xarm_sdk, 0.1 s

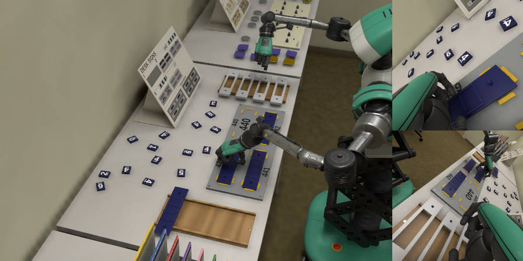R 545 -253 909, -2 -1 -100, -11 99 -1, 30, tips 16 16 107, 16 77 107, 6 44 74, -10 40 66, -21 39 60. L 563 311 795, 0 1 -100, -100 0 0, 25, tips 17 -19 107, 16 -74 108, 6 -45 63, -10 -43 56, -22 -41 51. Base. Camera 274 1651 2023, 24 -75 -62, -95 -30 0
right.set_servo_cartesian([544.6, -252.7, 908.6, -179.4, -1.0, -173.7])
right.set_gripper_position(263)
right.move_thumb(15.8, 15.9, 106.9)
right.move_index(16.0, 77.4, 107.2)
right.move_middle(6.1, 43.8, 74.3)
right.move_ring(-9.7, 40.0, 66.1)
right.move_little(-20.8, 39.1, 59.5)
left.set_servo_cartesian([562.7, 310.7, 794.6, 179.9, 0.7, -90.2])
left.set_gripper_position(225)
left.move_thumb(16.9, -19.2, 107.2)
left.move_index(16.4, -73.8, 107.7)
left.move_middle(6.2, -45.4, 62.7)
left.move_ring(-9.8, -43.0, 56.5)
left.move_little(-21.7, -41.4, 51.3)
base.move(0.0, 0.0, 0.0)

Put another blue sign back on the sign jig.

right.set_gripper_position(262)
right.move_thumb(15.7, 15.6, 106.7)
right.move_index(15.8, 77.5, 107.2)
right.move_middle(6.1, 43.9, 74.3)
right.move_little(-20.5, 39.2, 59.7)
left.set_servo_cartesian([562.5, 310.9, 792.2, 180.0, 0.7, -90.1])
left.set_gripper_position(92)
left.move_thumb(16.3, -25.2, 105.1)
left.move_index(17.4, -68.4, 105.7)
left.move_ring(-9.9, -43.2, 56.3)
left.move_little(-21.4, -41.4, 51.2)
